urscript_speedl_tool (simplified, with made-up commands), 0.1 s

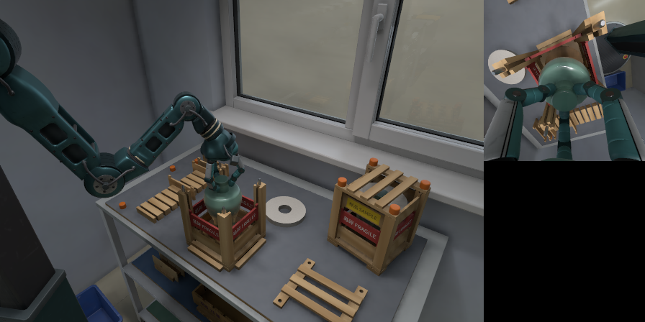R -76 532 738, 0 100 0, -100 0 3, 34, tips 0 -24 151, 22 12 151, -22 13 151. Base. Camera 775, -2 53 85, 100 4 0

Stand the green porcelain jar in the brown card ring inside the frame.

speedl(in_tool([0.001, 0.002, 0.064, 0.00, 0.00, 0.00]), a=5)
rq_move(223)
set_thumb([0.000, 0.000, 0.000])
set_index([0.000, 0.000, 0.000])
set_middle([0.000, 0.000, 0.000])
set_base([0.000, 0.000, 0.00])
